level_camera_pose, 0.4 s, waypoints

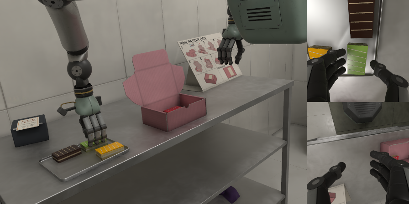R 309 217 1208, -14 98 -10, -78 -18 -60, 53, tips 0 -36 145, 23 35 147, 0 35 146, -23 34 147. L -248 373 899, 0 100 -1, -59 1 81, 53, tips 0 36 145, 23 -35 147, 0 -35 147, -23 -35 147. Base. Camera 1214, -3 29 96, 99 10 0
R577554552486598490422482440053t500500500i500500500m500500500r500500500 L438593475500600499441501581053t500500500i500500500m500500500r500500500 B500500500

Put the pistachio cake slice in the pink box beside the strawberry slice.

R577554552486598490422482440054i500501500 L438598475500600499441500581054 B500499500
